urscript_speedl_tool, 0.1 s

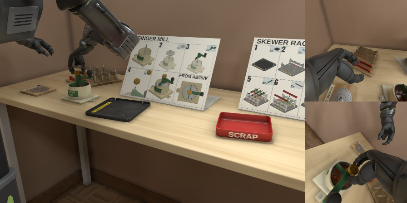R -340 289 1252, 0 100 0, -92 0 39, 36, tips 13 15 104, 20 63 105, 6 64 105, -8 34 54, -18 32 49. L -502 225 1375, 67 74 -10, -14 0 -99, 33, tips 12 -16 104, 20 -62 106, 5 -62 105, -8 -34 56, -17 -33 50. Base. Camera 417, -1 33 94, 100 3 0

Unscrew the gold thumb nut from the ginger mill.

speedl(in_tool([0.004, -0.003, -0.010, 0.00, 0.00, 0.65]), a=5) # right
rq_move(141) # right
set_thumb([0.000, 0.000, 0.000]) # right
set_index([0.000, 0.000, 0.000]) # right
set_middle([0.000, 0.000, 0.000]) # right
set_ring([0.000, 0.000, 0.000]) # right
set_little([-0.002, 0.010, 0.008]) # right
speedl(in_tool([0.000, 0.000, 0.000, 0.00, 0.00, 0.00]), a=5) # left
rq_move(148) # left
set_thumb([0.000, 0.000, 0.000]) # left
set_index([0.000, 0.000, 0.000]) # left
set_middle([0.000, 0.000, 0.000]) # left
set_ring([0.000, 0.000, 0.000]) # left
set_little([0.000, 0.000, 0.000]) # left
set_base([0.000, 0.000, 0.00])
